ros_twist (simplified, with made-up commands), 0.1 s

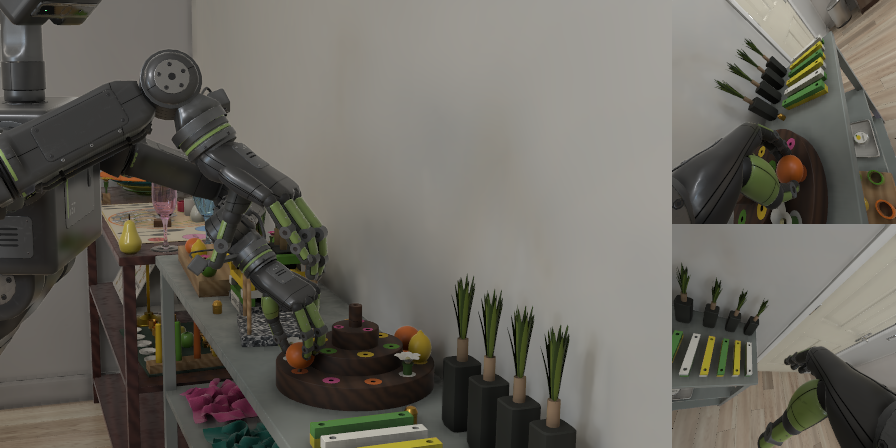R 433 -454 318, 0 0 -100, 98 -22 0, 96, tips 15 -12 123, 21 106 124, 4 106 125, -13 107 122, -28 104 102. L 442 -24 77, 21 8 -97, -77 62 -11, 35, tips 15 -21 124, 24 -71 125, 6 -72 125, -10 -43 55, -22 -42 51. Base. Camera 532 -1556 580, -2 98 -19, 100 2 1

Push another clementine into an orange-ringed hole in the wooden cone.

right_twist: {linear: {x: 0.000, y: 0.000, z: 0.000}, angular: {x: 0.00, y: 0.00, z: 0.00}}
right_gripper: {position: 0.096}
right_thumb: {thumb_x: 0.000, thumb_y: 0.000, thumb_z: 0.000}
right_index: {index_x: 0.000, index_y: 0.000, index_z: 0.000}
right_middle: {middle_x: 0.000, middle_y: 0.000, middle_z: 0.000}
right_ring: {ring_x: 0.000, ring_y: 0.000, ring_z: 0.000}
right_little: {little_x: 0.000, little_y: 0.000, little_z: 0.000}
left_twist: {linear: {x: -0.001, y: 0.009, z: -0.032}, angular: {x: 0.00, y: 0.00, z: 0.00}}
left_gripper: {position: 0.020}
left_thumb: {thumb_x: 0.000, thumb_y: 0.000, thumb_z: 0.000}
left_index: {index_x: 0.000, index_y: 0.000, index_z: 0.000}
left_middle: {middle_x: 0.000, middle_y: 0.000, middle_z: 0.000}
left_ring: {ring_x: 0.000, ring_y: 0.000, ring_z: 0.000}
left_little: {little_x: 0.000, little_y: 0.000, little_z: 0.000}
cmd_vel: {linear: {x: 0.000, y: 0.000}, angular: {z: 0.00}}
